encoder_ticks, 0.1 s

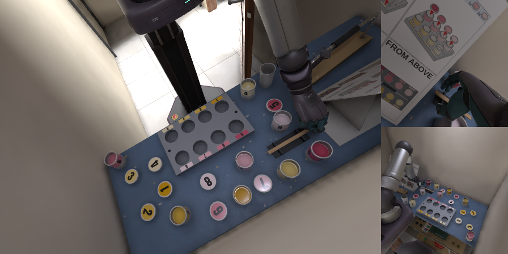R joints -24 74 8 85 52 -27 -37, 590 243 63, 5 -3 -100, 100 6 5, 36, tips 15 22 124, 24 73 125, 6 73 125, -10 40 66, -22 39 60. Torso joints 876. Base. Camera 733 -88 697, -47 -2 -88, 43 87 -25
1780,2887,2134,3016,2645,1739,1624,36,15,22,124,24,73,125,6,73,125,-10,40,66,-22,39,60,876,0,0,2048

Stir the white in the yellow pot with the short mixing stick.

1793,2910,2132,2971,2656,1757,1626,38,15,21,124,24,72,125,6,74,125,-10,41,66,-21,39,59,876,0,0,2048
